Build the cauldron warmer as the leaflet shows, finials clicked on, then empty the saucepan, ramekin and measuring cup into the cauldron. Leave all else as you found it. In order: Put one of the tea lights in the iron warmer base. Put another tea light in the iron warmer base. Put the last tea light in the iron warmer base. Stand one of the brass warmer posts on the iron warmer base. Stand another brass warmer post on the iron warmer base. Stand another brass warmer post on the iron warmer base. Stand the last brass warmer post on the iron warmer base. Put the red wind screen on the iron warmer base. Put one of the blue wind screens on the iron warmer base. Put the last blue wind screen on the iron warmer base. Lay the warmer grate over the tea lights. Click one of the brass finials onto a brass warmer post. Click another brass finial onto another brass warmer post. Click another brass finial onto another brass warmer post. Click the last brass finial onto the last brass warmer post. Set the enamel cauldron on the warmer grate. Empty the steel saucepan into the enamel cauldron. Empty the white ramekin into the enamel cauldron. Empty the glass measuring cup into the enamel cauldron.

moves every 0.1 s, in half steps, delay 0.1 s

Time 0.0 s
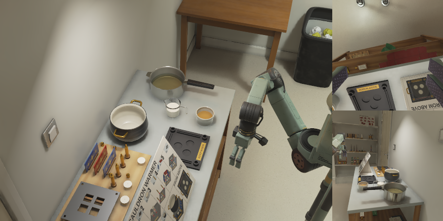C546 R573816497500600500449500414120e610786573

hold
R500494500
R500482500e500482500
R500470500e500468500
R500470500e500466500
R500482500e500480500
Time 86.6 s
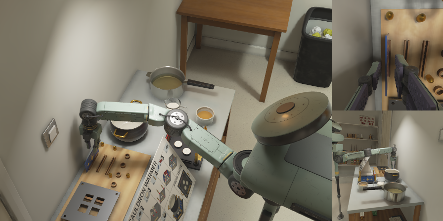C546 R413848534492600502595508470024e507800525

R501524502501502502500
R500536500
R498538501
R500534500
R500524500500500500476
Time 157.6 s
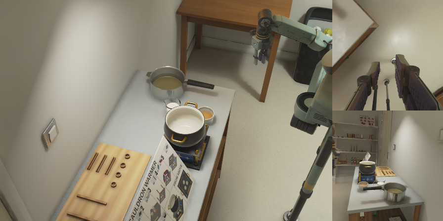C546 R613812642505600502588495547026e692785623

R413518524509500511500
R400520527510500512500
R394522530512500514500
R394524530513502512500
R392528531513502512500
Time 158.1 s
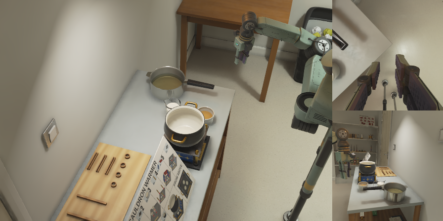C546 R589817648495599510589499546026e678786630

R394528530512500514500
R394528530513500515500
R397530530513500515500
R395532531513500515500
R394534530512500514500
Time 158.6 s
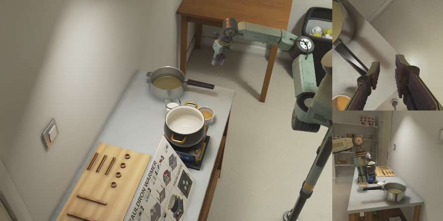C546 R561824656484597520589505546026e659788634

R396534528513502512500e428526508
R394536530514502514500
R395538531513500515500
R400538530513500515500
R407538527512500514500
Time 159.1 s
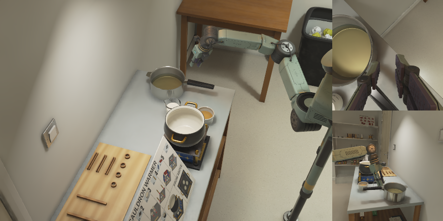C546 R533834664474592530588510546026e639794635

R420540523512500511500
R446538517508500509500
R471536509
R493524504
hold
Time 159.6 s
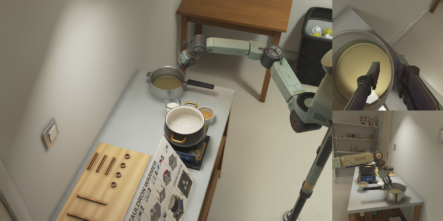C546 R518843668468588536587513547026e627801634

R500502500
hold
hold
R500506503
R500516503
